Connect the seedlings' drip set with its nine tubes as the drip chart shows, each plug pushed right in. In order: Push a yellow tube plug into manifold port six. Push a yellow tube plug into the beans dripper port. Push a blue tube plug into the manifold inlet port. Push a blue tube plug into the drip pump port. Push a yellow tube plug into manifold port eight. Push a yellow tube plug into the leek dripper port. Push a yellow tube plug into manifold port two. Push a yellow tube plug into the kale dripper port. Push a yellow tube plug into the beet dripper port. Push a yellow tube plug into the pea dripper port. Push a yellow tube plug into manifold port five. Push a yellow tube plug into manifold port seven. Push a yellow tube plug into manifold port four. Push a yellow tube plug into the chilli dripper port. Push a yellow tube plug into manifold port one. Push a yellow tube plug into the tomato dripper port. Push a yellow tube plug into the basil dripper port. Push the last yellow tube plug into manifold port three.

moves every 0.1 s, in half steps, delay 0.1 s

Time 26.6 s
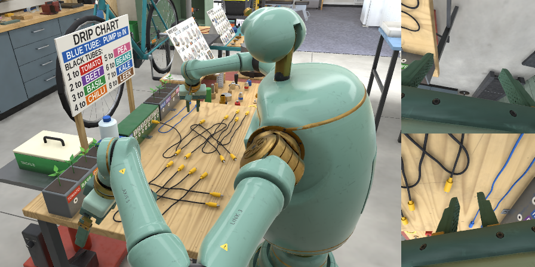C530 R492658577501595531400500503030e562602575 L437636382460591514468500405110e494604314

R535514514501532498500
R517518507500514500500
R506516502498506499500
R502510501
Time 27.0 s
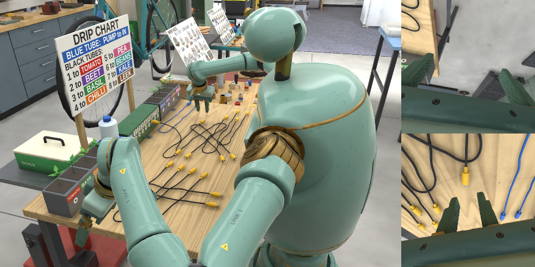C530 R501661581509595530405500531030e567601575 L437636382460591513468500405110e494604314

hold
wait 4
R501498498
hold
hold
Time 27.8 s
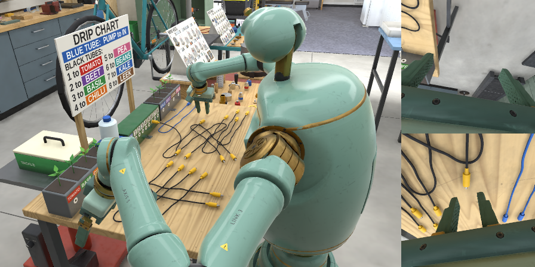C530 R501662581510595529405500532030e567602575 L437636382460591513468500405110e494604314

hold
R498504495
R495510491
R495524491
R495536491502502501500e487504499
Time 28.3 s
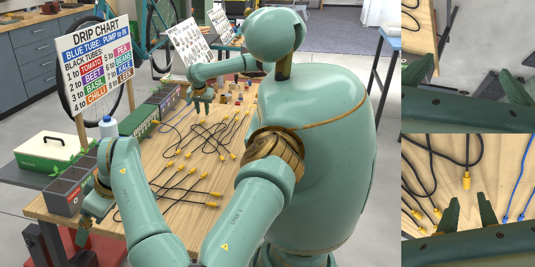C530 R500664580510595529405500532030e566602575 L437636382460591513468500405110e494604314

R499542493
R499538497
R500528500
R500514500
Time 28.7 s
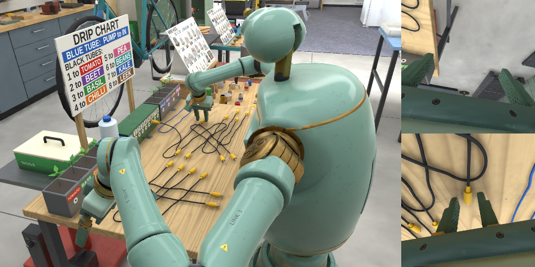C530 R499672579511595530406500533030e564604575 L437636382460591513468500405110e494604314

hold
R503500499500500500469
hold
R500500500
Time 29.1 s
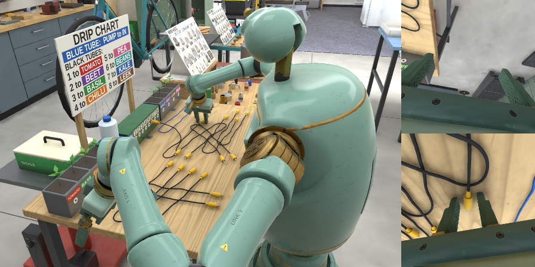C530 R499674579511595530406500533017e563605575 L437636382460591513468500405110e494604314

hold
R500498500
R500488500
R500474500
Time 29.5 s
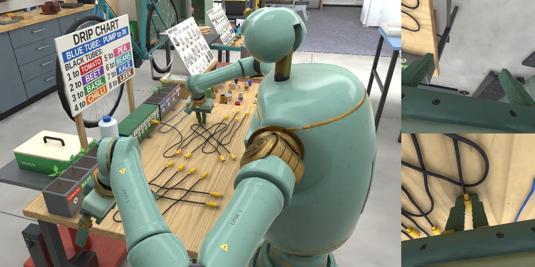C530 R499674579511595530406500533013e563605575 L437636382460591513468500405110e494604314

R498448495500498500500
R490428483500492500500
R472438458498482499500
R454458434498470499500
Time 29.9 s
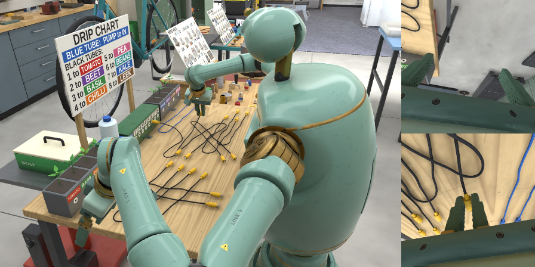C530 R497662576508595530404499529013e564602575 L437636382460591513468500405110e494604314

R440478413501460498500
R432494401500456500500
R429500398500454500500
R429500398499452502500
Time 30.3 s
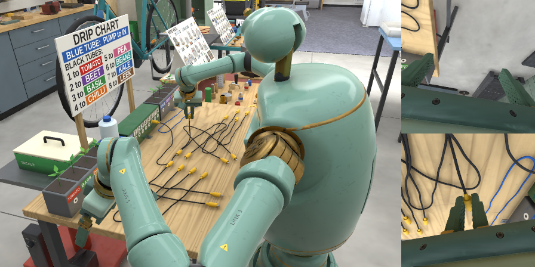C530 R484658557500595531400501498013e551601573 L437636382460591513468500405110e494604315

R429498398499454502500
R429498398497454501500
R429500398498452499500
R429500398499452502500
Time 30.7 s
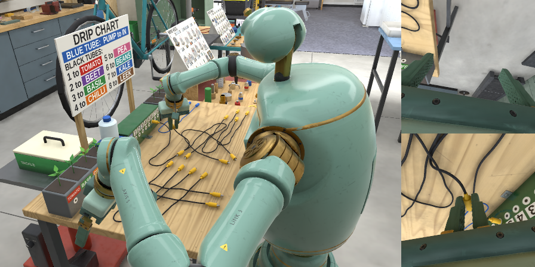C530 R468658534489595529407501463013e532603565 L437636382460591513468500405110e494604315

R429500398499454502500
R431500398499454502500
R429498398499454502500
R429498398499454502500
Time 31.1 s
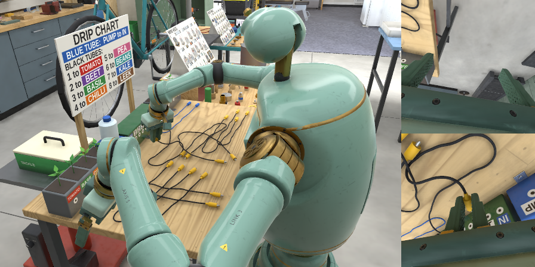C530 R452658511480595524426501433013e516606552 L437636382460591513468500405110e494604315

R429500398499452502500
R429500400498454504500
R434502408498458504500
R442506420499462502500
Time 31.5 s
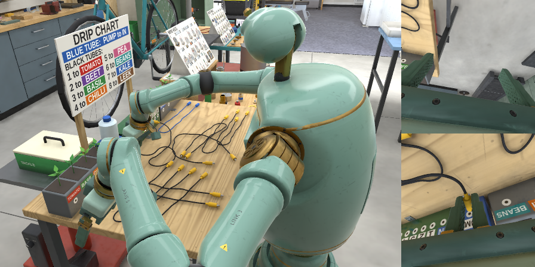C530 R436658489473595515454501411013e503609534 L437636382460591513468500405110e494604315

R454520449499474502500
R469534476498486504500
R483532495
R492520503
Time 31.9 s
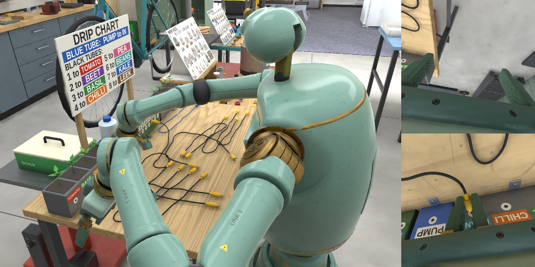C530 R427664479471595510469501405013e498613521 L437637382460591513468500405110e494604315

R498510504
R498502504500500500500
hold
hold
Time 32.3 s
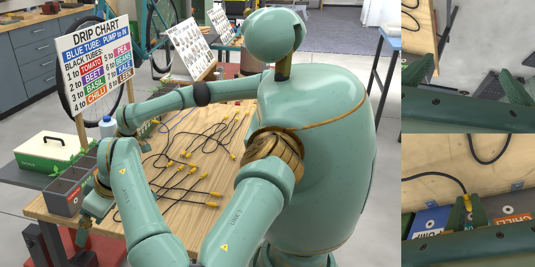C530 R427666479471595510470500405013e498615521 L437636382460591513468500405110e494604314

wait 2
R500498500
R497496501
R495496502499500497500
R494496504
R491496505500500500500
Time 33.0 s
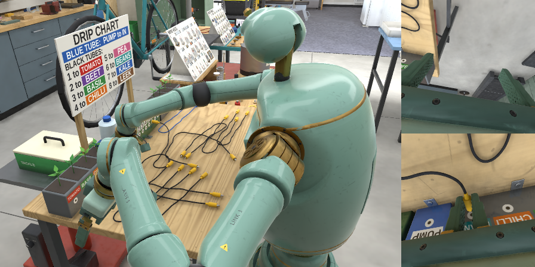C530 R426665479471595509470500405013e498614520 L437636382460591513468500405110e494604314

R488498504
R483500504
R482500508
R483500506
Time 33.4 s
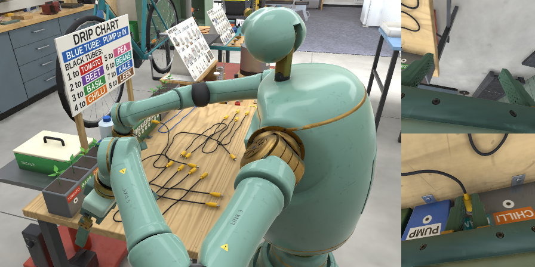C530 R423665480472596509470500405013e497614518 L438636382460591513468500405110e494604314

R484502507
hold
hold
R495500502
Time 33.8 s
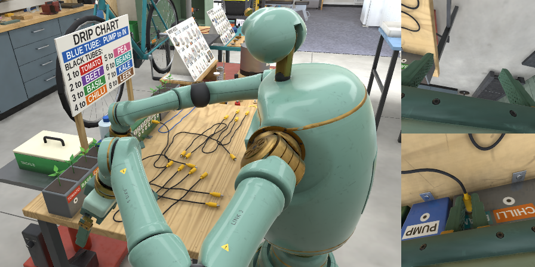C530 R422665481472596509470500405013e497614517 L438636382460591514468500405110e494604314

R497500501
R500500500
R503500499
hold
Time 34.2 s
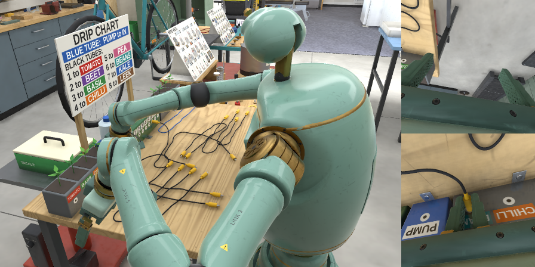C530 R422665481472596509469500405013e497614517 L437636382460591513468500405110e494604314

R503500499
hold
hold
hold
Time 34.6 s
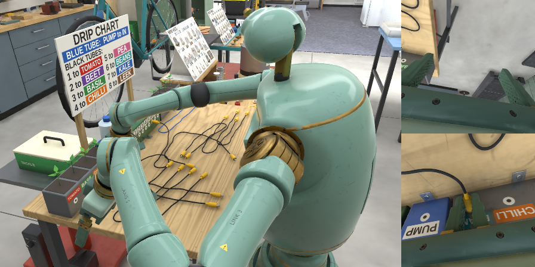C530 R422665481471595510469500405013e497614518 L437636382460591513468500405110e494604314

hold
R503500499500500500510
R503500499500500500508
hold
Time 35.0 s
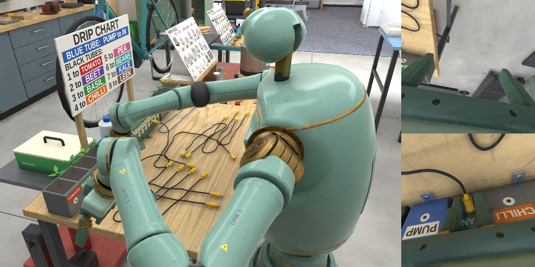C530 R422665481471595510469500405022e497614518 L437636382460591513468500405110e494604314

hold
R502494501
R504484500
R508468501
R513454505500502500500
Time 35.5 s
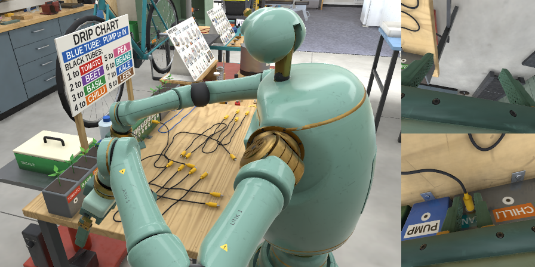C530 R423663480471595509470500405021e497613518 L437636382460591513468500405110e494604314

R521456524500508500505
R529474555500516500500
R534490585500524500500
R539500605502530501500
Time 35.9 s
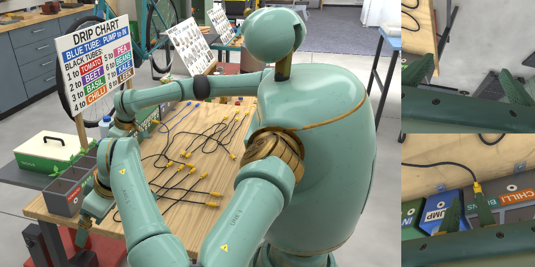C530 R427656486471595511464500407026e499610526 L437636382460591514468500405110e494604314

R544502613501532503500
R546502616502532501500
R547502617502532501500
R546502616502534501500
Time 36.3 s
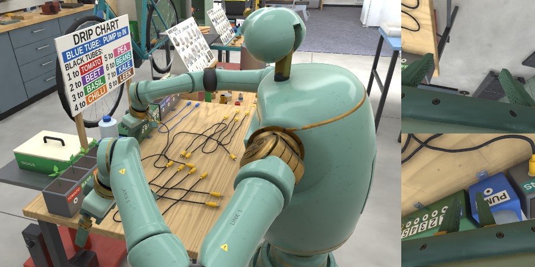C530 R436656510473594518443500418026e509609543 L437636382460591514468500405110e494604314

R545504618502534501500
R545502618502534501500
R546502616502532501500
R546502614503532499500
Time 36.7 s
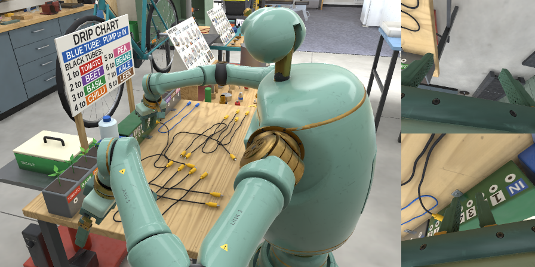C530 R446656536477594526424499435026e522608557 L437636382460591514468500405110e494604314

R546502614504532500500
R546502616504532502500
R546502616502532501500
R546502614502532501500
